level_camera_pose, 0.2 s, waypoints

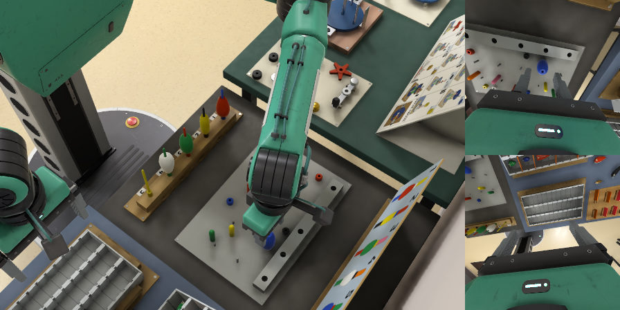R -274 734 311, 0 100 0, -61 0 -79, 110. L 55 956 427, 0 100 0, -61 0 -79, 48. Base. Camera 1797, -1 85 53, 100 2 0
R432683328500600500439500421110 L514739357500600500439500421048 B500500500

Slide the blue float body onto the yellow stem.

L514742357500600500439500421048
